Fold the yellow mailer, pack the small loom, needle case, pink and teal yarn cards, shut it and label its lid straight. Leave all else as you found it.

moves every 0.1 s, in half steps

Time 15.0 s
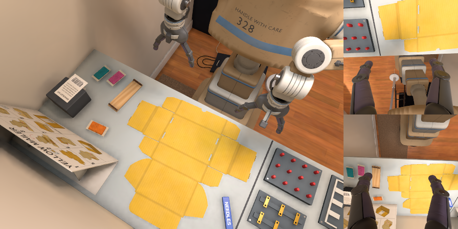C566 R503660378500600500586500450126t500426646i500574647e485580430 L574674322500600500414500550126t500575646i500426647e628590326

R502498502 L502498502
R502492502e490510488 L502492502
R504476502e473518477 L502476502e496494492
R504460502e471508475 L502460502e498484488
R502452502e486482482 L504452502e496478488
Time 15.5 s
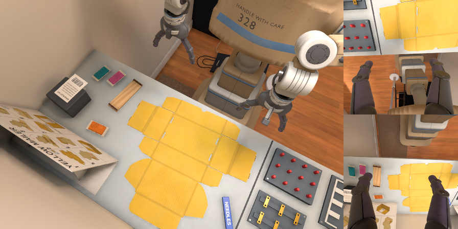C566 R503655378500600500586500450126t500426646i500574647e481582427 L574668322500600500414500550126t500575646i500426647e628588325

R502454502e498464492 L504454502e496476490
R502462502e502464494 L504464502e494482490
L502482500e494498492
R502494500 Le494508494
L502498502
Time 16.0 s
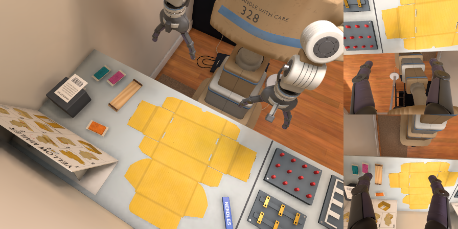C566 R503649378500600500586500450126t500426646i500574647e480576427 L574663322500600500414500550126t500575646i500426647e627585323

hold
R504496504
hold
B501493499
B502482497
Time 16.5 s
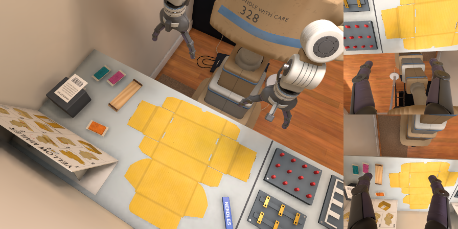C566 R502649379500600500586500449126t500426646i500574647e479576427 L573662322500600500414500550126t500575646i500426647e626585323

B503475497
B503479497
hold
hold
hold
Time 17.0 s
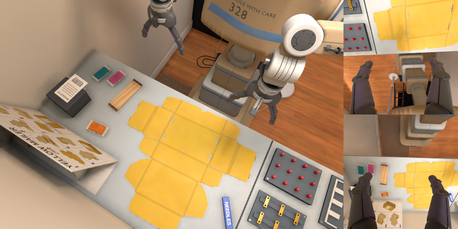C566 R495649382500600500586500449126t500426646i500574647e473576431 L565662325500600500414500551126t500575646i500426647e619585326

hold
hold
hold
hold
hold
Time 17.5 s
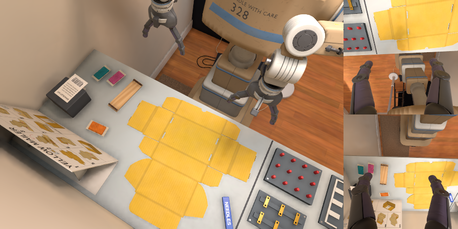C566 R494649383500600500586500449126t500426646i500574647e472576431 L565662325500600500414500551126t500575646i500426647e618585326

hold
Lt500501500i500499500
Lt500507496i500493496
Lt500516490i500483491
Lt500522484i500476485
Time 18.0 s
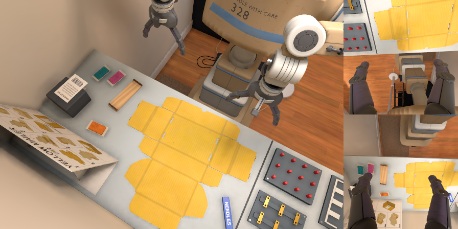C566 R495649382500600500586500449126t500426646i500574647e472576431 L565662325500600500414500551126t500586639i500415641e618585326

Lt500520484i500479485
Li500487490
Lt500504496
Lt500501499
hold
Rt500499499i500501499
Rt500493496i500508496
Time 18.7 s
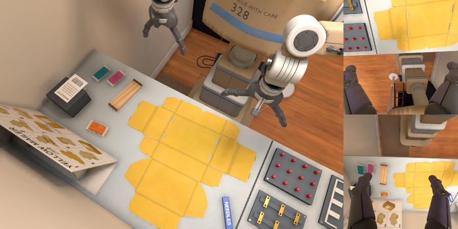C566 R495649382500600500586500449126t500425646i500574646e472576431 L565662325500600500414500551126t500602626i500398629e618585326

Rt500483490i500518491
Rt500478484i500524485
Rt500481485i500521486
Rt500489490i500513490
hold
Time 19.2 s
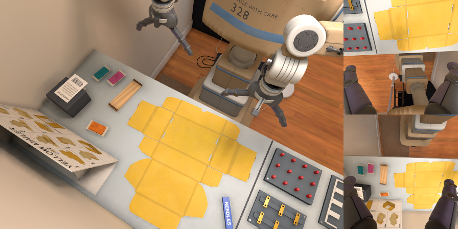C566 R495649382500600500586500449126t500399627i500601630e472576431 L565662325500600500414500551126t500602626i500398629e618585326

hold
hold
R504512490498498502500t500509508i500489506e506500490 L500506500498476502500t500490508i500511506e496494504
R505526476496496502500t500512510i500486508e510498482 L496514496496450502500t500488510i500513508e496486510
R507538466494496502500t500512509i500489507e511502474 L496518496496428504500t500489509i500512507e494482514
R507542460492496504500t500513509i500489507e509512468 L496520494496416504500t500488509i500511508e494490510
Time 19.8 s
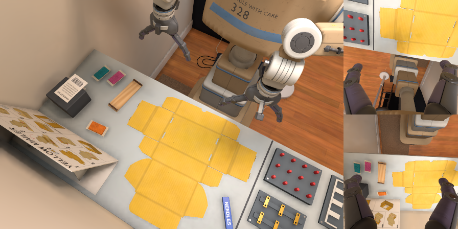C566 R495654378499600498587500451126t500410636i500590636e474576428 L564665324499600498403500523126t500591636i500409636e618583328

R507548456492494504500t500512508i500488508e505522460 L496522494496406506500t500488508i500512508e494498506
R507548454492494504500t500501501i500495503 L494522494496404508500t500497501i500505502e492510498
R507542460492494504500t500509504i500481508 L494518496496414508500t500488505i500520508
R507534468492494504500t500502502i500496503 L496516496498430506500t500498501i500504502
R505528476 L498512498498440506500t500500501i500499501
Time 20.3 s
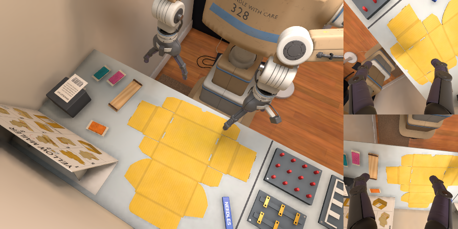C566 R496666367496600492589500455126t500422644i500574646e476581419 L562671322497600494414494449126t500576644i500427645e617585327

R505528476494496502500t500499499i500499501 L498514498498440506500i500497500e492506498
R505528474494496502500t500501500i500501499 L496514498498440506500t500500501i500498500e492504500
R503528474494496504500 L496514498498442508500e492512496
R503530472494496504500i500503499 L496514496500440508500e494520492
R505530472494496504500 L496514494500438508500
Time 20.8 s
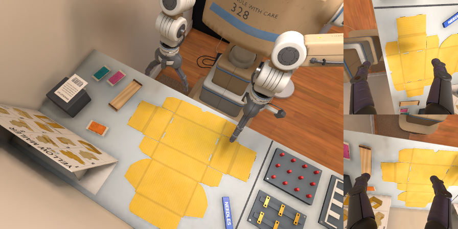C566 R497674359494599488591501458126t500422644i500577645e477586412 L561675321496599491452490413126t500579644i500422645e615588326

R505542464494496504500 L494522494498418512500
R505554454492494504500 L490532492498398516500e488526494
R503560450492494504500 L490538488500392518500e484526496
R503558452492496504500 L488538488500396518500
R501552456492496504500 L488538488500404518500
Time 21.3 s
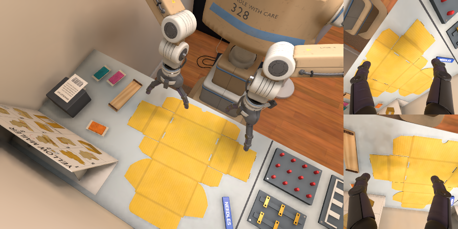C566 R498688347491598483592502462126t500422644i500578645e481595403 L558684318493599485536489407126t500578644i500422645e613595324

R499548460492498504500 L486540486500414518500
R495546464492500504500 L486544484498426518500
R493544470492502502500 L486544484498440516500
R493540474494506500500 L484548480496456514500
R493538474494510500500 L479554476496468512500
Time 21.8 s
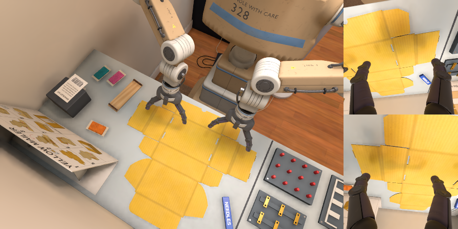C566 R496701338489597478592502461126t500422644i500578645e484606397 L553696313490597479584497445126t500578644i500422645e609607322

R494532478494510500500 L475558471496480508500
R496528482494508500500 L477558467496484506500
R498516490 L486536478
R500502498498502500500 L496512494
hold
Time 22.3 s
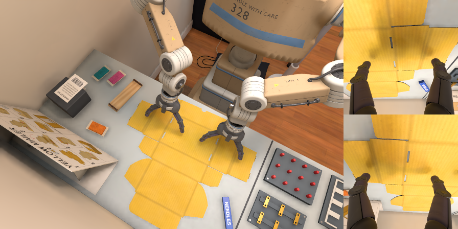C566 R495707333488596475590500456126t500422644i500578645e486611395 L549707307488596476590500456126t500578644i500422645e605616323

R502496504 L502496502
hold
hold
hold
R502496504 L502496504
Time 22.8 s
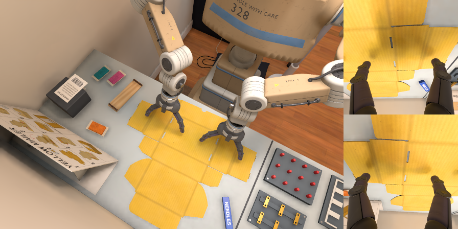C566 R495707334488596475590500456126t500422644i500578645e486611395 L548707307488596476589500455126t500578644i500422645e605616323

R502494504 L502494504
L502494504
hold
hold
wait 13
R502516504e510512492 L502516502
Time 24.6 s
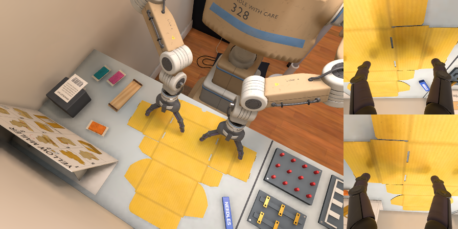C566 R495707334488596475590500456126t500422644i500578645e486611395 L548707307488596476589500455126t500578644i500422645e605616323

R502532504e512522490 L504532502
R502534502 L502536502
R502524500500500500500 L502524502
R502516502 L502516504
R502510506 L504510504
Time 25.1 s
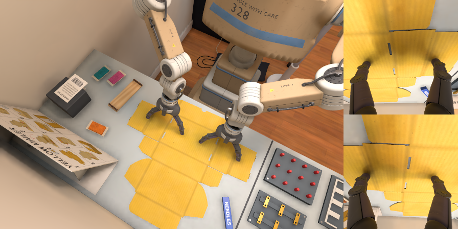C566 R495714334488596475590500456126t500422644i500578644e487615393 L549714307488596476590500455126t500579644i500422645e604621324

R508506514500502500500i500499500e494514500 L508506510
R515504524e488514504 L514506520500502500500t500499500i500501500
R523504537502502500500e484512506 L523506531
R529504547500504500500 L529506539500504500500
R537504557500504500500i500498501 L535504549502504500500i500502501
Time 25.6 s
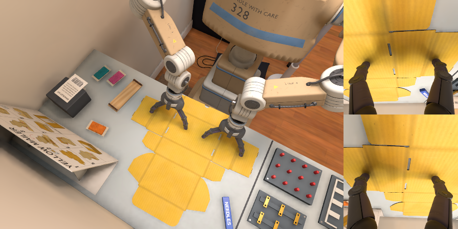C566 R500714341487596475588500453126t500420643i500579644e484617395 L553714313487596475588500453126t500579643i500421644e607620322

R541504563502504500500t500502501i500497501 L539504555502504500500
R542504567502504500500 L539504557502504500500t500498501
R544504567502504500500i500496502e498500500 L539504559t500497501i500503501e508508496
R539504563t500503502e504498496 L537504555502502500500e506502496
R535504555502502500500t500505503 L533504549502504500500i500504502
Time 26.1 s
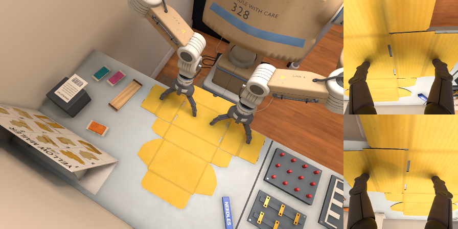C566 R509714356486596475587500451126t500420643i500580644e483616396 L561714327486596475587500451126t500580643i500421644e610620320

R531504549502504498500t500508504i500490504 L529504541t500496502i500504502
R525504539t500509504i500487505 L525504533t500495502i500505502
R517504526t500507503i500490504 L516504522t500492504i500510504
R508506514t500505502i500494503 L508504512502500500500t500490504i500513505
Rt500504501i500496502 Lt500491504
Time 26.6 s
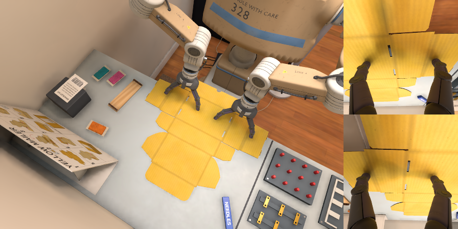C566 R513714362486596475586500449126t500422644i500577645e483616396 L565714332486596476586500450126t500579644i500422644e610620320

Rt500503500i500497501 Lt500492503i500510504
R504504506t500502501 L504504504t500495502i500506502
R504490506502500500500t500502501i500498501 L504496504t500496502i500505502
R500474504502500498500t500507504i500494503 L504486506t500497501i500503501
R486454496504498490500t500517505i500479506 L502482512502500500500
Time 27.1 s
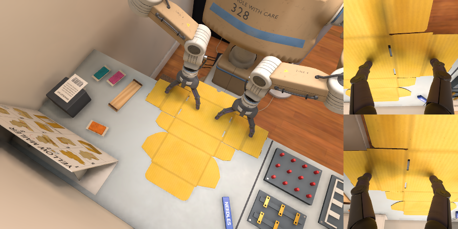C566 R513711362487596477586499450126t500427646i500573647e483614396 L565713332486596476586500450126t500576645i500426646e610619320

R468446491506496478500t500528507i500460507 L498484522502500498500t500502499i500497499
R456448487497496472500t500499499i500499499 L489490548508500496500t500503499e465474523
R460464487491496476500t500500496i500502496 L485494556510498494500
R478480493494498486500i500506495 L491496538
Rt500506498i500497497
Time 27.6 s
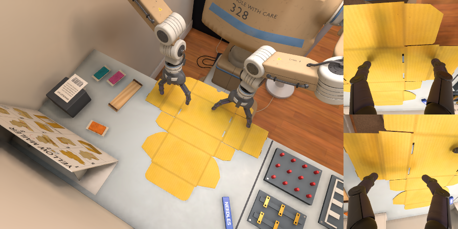C566 R505702359505597475586483452101t500440647i500557647e468610411 L563711342490598481587500450126t500578644i500423645e604615324

Rt500510499i500492499
Rt500512500i500489500
Ri500488500
Rt500506500i500490500
R502496502t500504500i500496500
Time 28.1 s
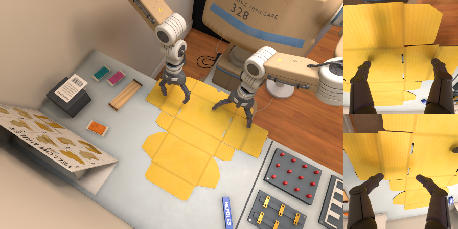C566 R505702359505597475586483452073t500453646i500543647e468610411 L563711341489598481587500450126t500578644i500423645e604615324

R498496500500500498500t500505500i500497500 L500498504
R492496498498500496500t500502500i500488499 L496498512502500500500
R478492493492500486500t500515498i500470493 L489498538506500496500
R458480481481500474500t500502500i500498500 L478498577512500492500
R441474471473502463500t500499500i500511501 L472498595516498492500
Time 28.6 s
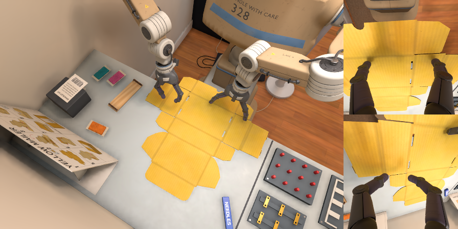C566 R499700356517593467583468454049t500462646i500528645e462612419 L560712352493599487587500450126t500578644i500423645e599616328

R437476467469502457500 L478496587514498494500
R439478463469502457500 L487502566508498496500
R447482463473502459500 L497510540504500498500
R455488463477502463500 L500516520
R465494465479500468500 L502518506
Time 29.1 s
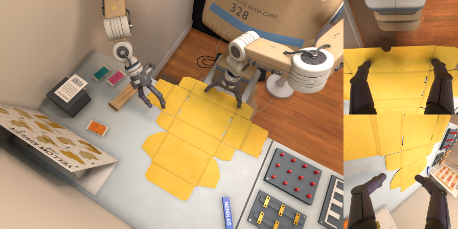C566 R485695346547571447563431465065t500459646i500540646e454623436 L557714364496600492587500451126t500578644i500423645e591620335

R473502467483500472500 L502518500
R477506467485500474500 L502518498
R477510469487500474500 L502516498
R481514470489498476500 L502510500
R485516476490498480500 L502504500
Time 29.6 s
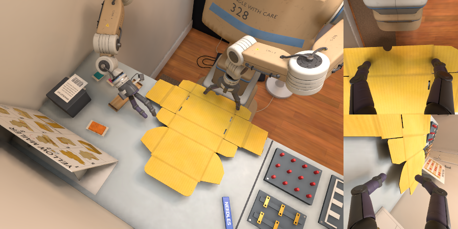C566 R479698337562552441546415474065t500459646i500540646e458633430 L556718364496600493587500451126t500579644i500422645e591623335

R492516484492498484500
R506516488494500488500
R526518483494500492500 Lt500499500
R543516477494500494500
R557510471496500496500
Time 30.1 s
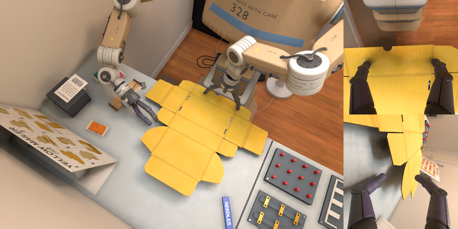C566 R484703332567542439538410480065t500459646i500540646e463642424 L556718364496600493587500451126t500578644i500422645e591623335

R569504464496500496500
R577502460496500496500
R575500462496500496500
R561498469 L502494500498500500500
R540496479498500498500 L502480496496500502500
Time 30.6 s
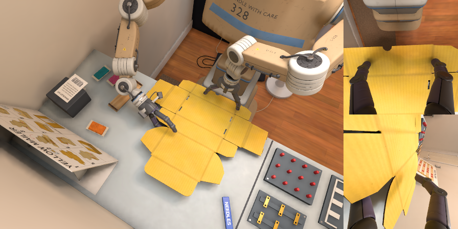C566 R501704322569539438536408482065t500459646i500540646e468647418 L556718364496600492587500451126t500578644i500422644e591623336

R520496492 L502464492494500504500
L502460482490500506500t500501500
L499468470484500508500e500460502
Rt500501500 L493478448478500512500e498456506
L484486420472500517500e502466502
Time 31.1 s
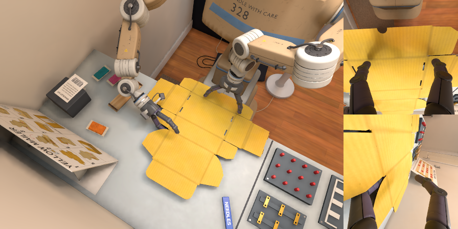C566 R502703322569538438535408483065t500459646i500540646e469647417 L555710354488597479587500451126t500579644i500422644e591615336

L484494416472500515500e508484494
L491502438482500510500e508498492
L497512464490500506500e506520490
R502498502 L502522486e504534490
R502500502 L504528498e498532494
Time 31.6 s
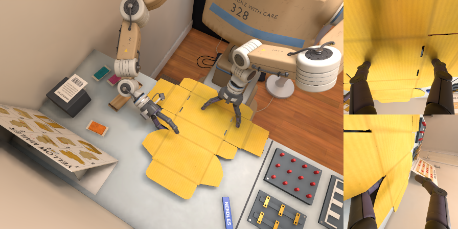C566 R502704322569538438535408483065t500459646i500540646e469648417 L552713342482593467587500451126t500579644i500422644e593616334

R502500500 L504526502
R502498500 L504520502t500499500
L504520502t500498501
hold
Rt500503500
hold
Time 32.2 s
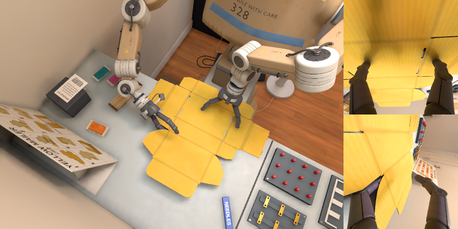C566 R502704322569538438535408483067t500457646i500540646e470648416 L552714342481592467587500451126t500580643i500422644e593617334

R506490504494496508500t500504500 Lt500497502i500501501
R514482512482488518500 Lt500496502
R520474522469478529500e476472517
R525470529461472537500t500505499
R527472537457468541500 Lt500496502
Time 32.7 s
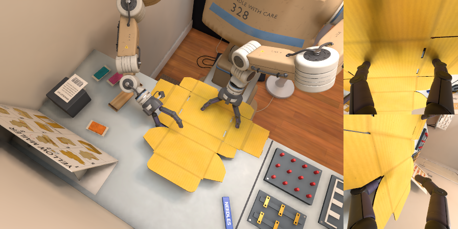C566 R505701326570539440552415506066t500457646i500540646e465644420 L552714342481592467587500451126t500580643i500422644e593617334

R529474543451464545500t500505500 Lt500495502i500502501
R529478551447458547500
R527484555445456545500
R525492557447458541500 Lt500494502
R523500555451460537500
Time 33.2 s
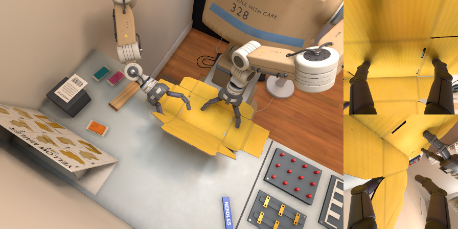C566 R511696338574540446567456560065t500459646i500540646e459635426 L552714342481592467587500451126t500580643i500421644e593617334

R519508554457464531500t500504500 Li500503501
R517512550463468525500 Lt500494503
R517516546472474519500 Li500504502
R517518542482480512500 Lt500493503
R517518538490488508500t500505500 Lt500493503
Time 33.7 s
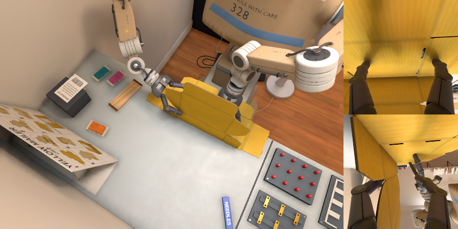C566 R515699350579540453554492584065t500459646i500540646e458633429 L552714342481592467587500451126t500579643i500421644e592617334

R517518534494492504500
R517518530502498498500 Li500505502
R517516528516506490500 Lt500493504
R517514524526512485500t500502500 Lt500492504i500505503
R516512520530512483500 Li500505503
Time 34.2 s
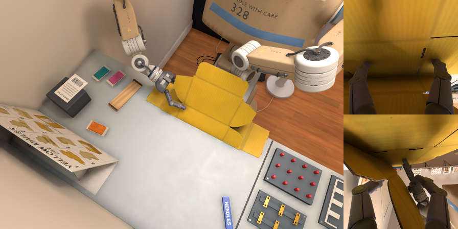C566 R519702357580539454554487583065t500459646i500540646e457635433 L552714342481592467587500451126t500579644i500421644e592617334

R512512516524510485500 Li500506503
R508510510516506492500 L504518502t500492503
R502506504504500500500
R496502496492492508500t500505499
R490498484482488514500 Lt500491503
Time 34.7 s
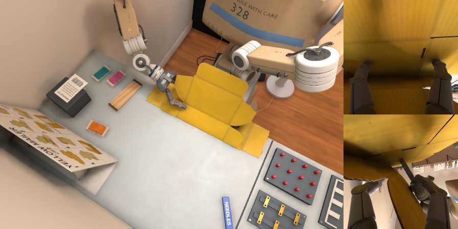C566 R519702358580539455555481581065t500459646i500540646e457636434 L552714342481592467587500451126t500579644i500421644e593617334

R481494474478488516500 Li500507503
R477492467486492512500
R477494463498498504500 Li500508503
R477496463510504496500t500501500
R475496465516510492500t500500501
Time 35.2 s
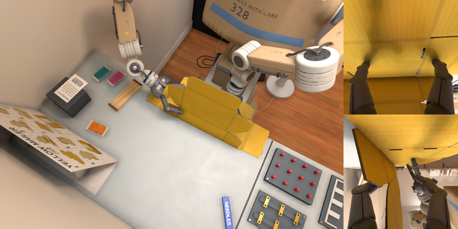C566 R514701350580540456551492585062t500462645i500540646e459635428 L552714342481592467587500451126t500579643i500421644e592617334

R471496471524518485500t500499500 Li500509503
R468496479534526481500t500499500 Lt500490504
R448500497530526485500t500504500i500495500 Li500509504
R424504520516514496500t500514498i500481497 Li500510504
R413506536500500508500t500524494i500466491 L504514502
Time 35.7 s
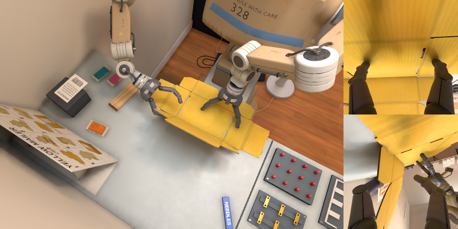C566 R501702347577542451562469572052t500466646i500534646e458636430 L552714342482592467587500451126t500579643i500421643e592617334

R419504538494494516500t500498501i500502501 L504510502
R449500543489488526500t500488502i500513503 L504500500i500511505
R499492552481482536500 L506484496t500489505
R544482571473474547500t500495501e477444559 L510478486506500498500
R576476598467466557500e478458591 L513482470514498492500t500501500i500501500
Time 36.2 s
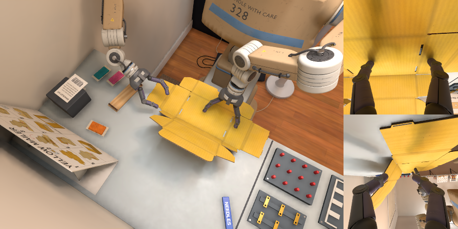C566 R493702359570554454558495581055t500463646i500535646e454626440 L553712340483593468587500451122t500569648i500430648e594615332

R589476614467462561500t500501500e486470602 L519490456524498487500t500507497i500494498
R586478608471462555500 L521494444530500485500t500508496i500492497
R586490584479468542500 L519500448526500487500
R587502552487476530500 L513508466514500494500t500503499
R593512528490484520500 L510516484504500498500
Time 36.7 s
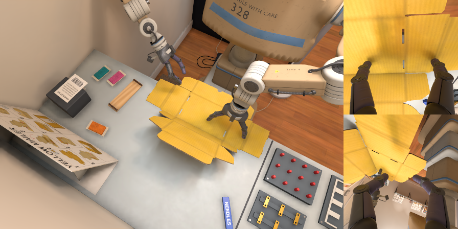C566 R514699383555571456526535590055t500464646i500535646e452622456 L557712329493599487587500452126t500578644i500423645e605614323

R602520512492488516500 L506520496
R604524504494490514500e512526400 L504518500500500500500
R596522498494490512500e520530398 L502516502
R568516496496494508500e520524424 L504516502t500499500
R534506497498498504500
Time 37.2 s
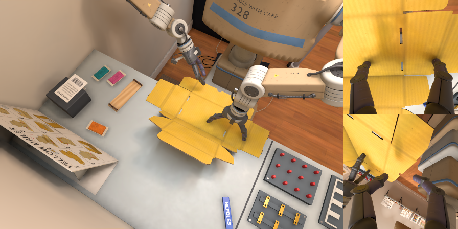C566 R537705384550575457513542590055t500464646i500535646e455628435 L557714328493599488587500451126t500580643i500422645e605616323

L504516502
Lt500498501
hold
R502498500 Lt500497501
R504502500
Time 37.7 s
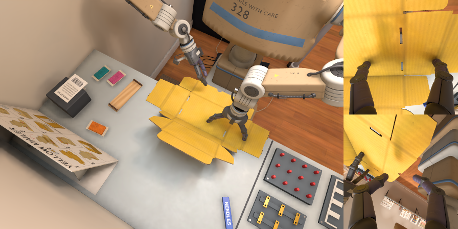C566 R538705384550575457513542590055t500464646i500535646e455629434 L557714328493599488587500451126t500580643i500422644e605616323

R512520496 Lt500496502
R520538490 L504516502i500501500
R524546487
R520542486 Lt500495502
R499526474
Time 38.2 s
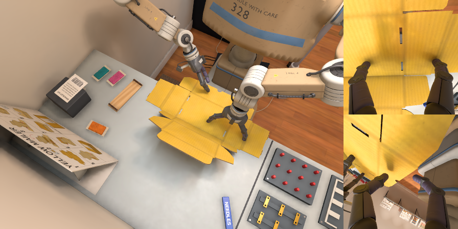C566 R542715381550575457513542590055t500464646i500535646e459637430 L557714328493599488587500451126t500580643i500421644e605616323

R483510458 Lt500495503
R479496460
R485486472502502500500 Lt500495503
R492470486506502498500e498466488 Li500502502
R496456490508504494500e498458490 Lt500494502
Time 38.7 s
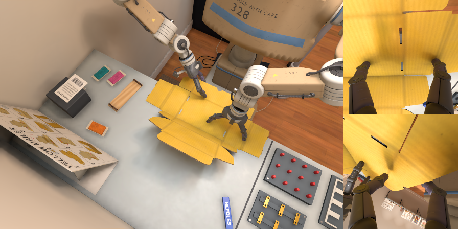C566 R537712374550576459515540591060t500464646i500540647e459634427 L557714328493599487588500452126t500579644i500421644e605616323

R494448488510504494500i500496500
R490446480512506492500i500494500
R485452472514506492500 Li500503501
R481458464516506492500i500493500 Li500504502
R477466459516506492500i500492499
